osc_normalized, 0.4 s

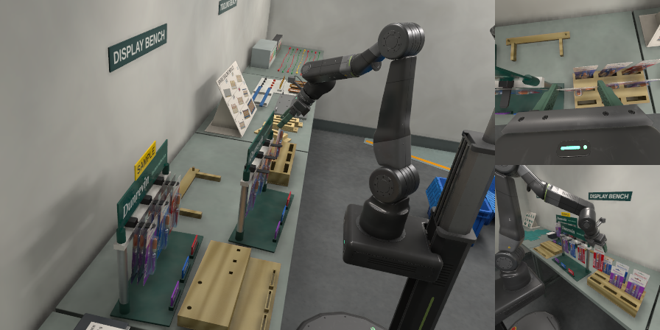R 471 -297 271, 56 1 -83, 1 -100 0, 76. Base. Camera 333 1250 880, 14 -87 -47, -97 -21 10

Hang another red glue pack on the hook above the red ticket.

[-0.267, 0.487, -0.013, 0.000, 0.015, -0.042, -0.37, 0.000, 0.000, 0.000]
